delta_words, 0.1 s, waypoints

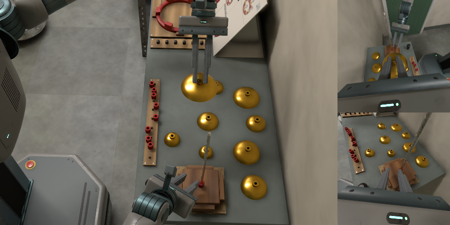R 57 1054 470, 39 71 59, 84 0 -55, 31. L 85 843 680, -3 71 -70, -100 -1 4, 17. Base. Camera 1134, 0 83 56, 100 0 0

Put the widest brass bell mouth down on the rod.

R left 78 up 5 away 84 ccw 12 L right 7 up 51 near 82 tipaway 0 close 6 B500500500
